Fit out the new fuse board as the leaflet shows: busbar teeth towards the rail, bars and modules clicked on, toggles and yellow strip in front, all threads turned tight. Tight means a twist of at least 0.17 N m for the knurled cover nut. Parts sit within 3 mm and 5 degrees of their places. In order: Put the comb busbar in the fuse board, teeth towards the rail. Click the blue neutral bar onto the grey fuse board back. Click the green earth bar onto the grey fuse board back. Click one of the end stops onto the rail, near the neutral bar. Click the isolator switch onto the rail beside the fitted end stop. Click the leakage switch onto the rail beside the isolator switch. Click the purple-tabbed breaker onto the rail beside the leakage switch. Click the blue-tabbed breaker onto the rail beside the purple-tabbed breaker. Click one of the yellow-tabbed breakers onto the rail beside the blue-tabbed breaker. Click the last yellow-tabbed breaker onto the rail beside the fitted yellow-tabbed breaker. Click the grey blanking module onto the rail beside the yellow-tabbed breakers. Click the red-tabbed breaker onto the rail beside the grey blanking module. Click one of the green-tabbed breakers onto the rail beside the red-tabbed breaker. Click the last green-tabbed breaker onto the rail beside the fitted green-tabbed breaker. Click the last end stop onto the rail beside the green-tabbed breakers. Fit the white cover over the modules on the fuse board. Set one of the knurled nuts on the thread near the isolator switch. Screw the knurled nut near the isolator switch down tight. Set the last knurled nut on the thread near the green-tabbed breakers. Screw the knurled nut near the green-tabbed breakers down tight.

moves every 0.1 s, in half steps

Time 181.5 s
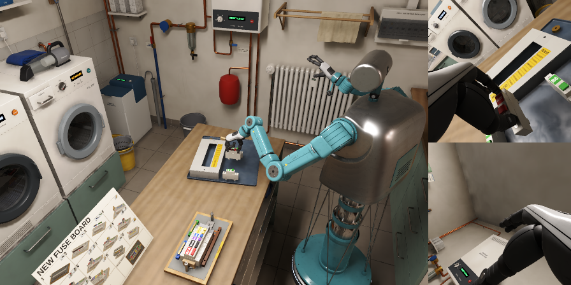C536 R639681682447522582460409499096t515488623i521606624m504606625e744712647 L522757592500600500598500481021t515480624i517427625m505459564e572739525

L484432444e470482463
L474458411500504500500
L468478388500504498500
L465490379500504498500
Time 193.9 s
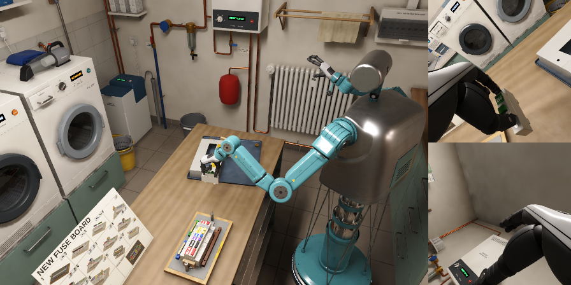C536 R638681682447522582460409499096t515488623i521606624m504606625e745712647 L492748530500600500596500473021t515480624i516427625m505459564e568733488

L474500389500506500500
L482502387500506500500
L492506386500506502500
L500506387498506502500
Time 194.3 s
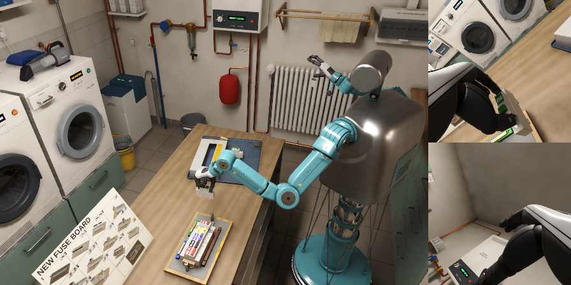C536 R638681682447522582460409499096t515488623i521606624m504606625e745712647 L487748506500600501595501469021t515480624i516427625m505459564e571731477

L508506394498506500500
L512506405
L512506425500504500500
L512506445
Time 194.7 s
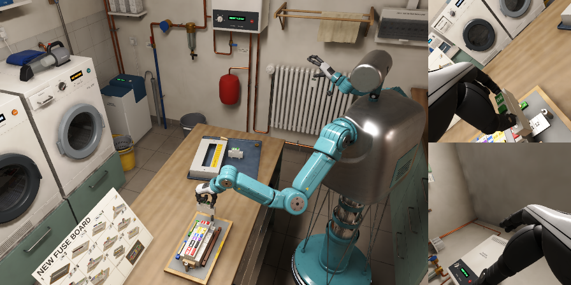C536 R638681682447522582460409499096t515488623i521606624m504606625e745712647 L489750486499600501594501465021t515480624i516427625m505459564e576731470

L507502471
hold
L500500500
hold
hold
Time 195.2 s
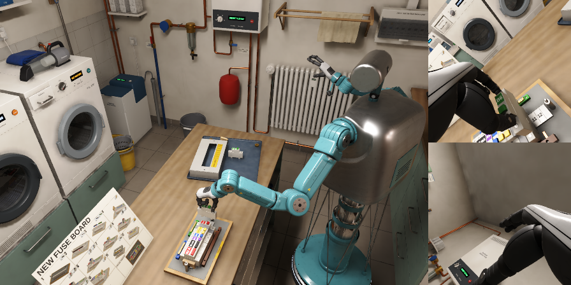C536 R638681682447522582460409499096t515488623i521606624m504606625e744712647 L490750482500600501594501465021t515480624i516427625m505459564e577731469

hold
L500522504498498498500
L499548506
L499568506
